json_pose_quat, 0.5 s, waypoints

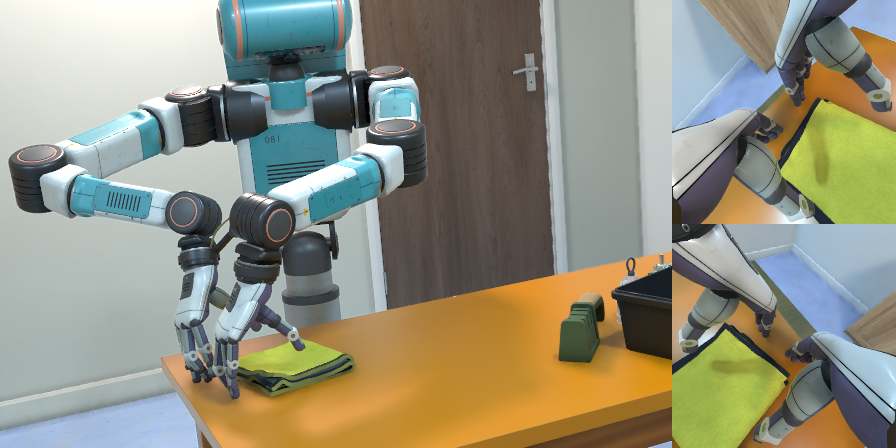R 518 -117 40, -7 49 -87, 71 -59 -39, 93, tips 15 -11 122, 21 103 119, 4 106 122, -11 114 116, -28 101 99. L 605 -64 39, -13 39 -91, -22 89 40, 93, tips 15 10 122, 21 -103 119, 4 -105 123, -12 -105 120, -28 -101 99. Camera 1951 49 507, -98 1 -20, 3 99 -10
{"right": {"position": [0.518, -0.117, 0.040], "rotation": [0.248, -0.889, -0.378, -0.069], "gripper": 0.093, "thumb": [0.015, -0.011, 0.122], "index": [0.021, 0.103, 0.119], "middle": [0.004, 0.106, 0.122], "ring": [-0.011, 0.114, 0.116], "little": [-0.028, 0.101, 0.099]}, "left": {"position": [0.605, -0.064, 0.039], "rotation": [0.040, 0.121, -0.971, -0.203], "gripper": 0.093, "thumb": [0.015, 0.010, 0.122], "index": [0.021, -0.103, 0.119], "middle": [0.004, -0.105, 0.123], "ring": [-0.012, -0.105, 0.120], "little": [-0.028, -0.101, 0.099]}}

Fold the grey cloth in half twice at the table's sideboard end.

{"right": {"position": [0.521, -0.125, 0.038], "rotation": [0.254, -0.888, -0.377, -0.066], "index": [0.021, 0.104, 0.118], "middle": [0.004, 0.105, 0.123], "ring": [-0.015, 0.107, 0.118], "little": [-0.028, 0.101, 0.098]}, "left": {"position": [0.610, -0.071, 0.039], "index": [0.021, -0.104, 0.118], "little": [-0.029, -0.101, 0.099]}}
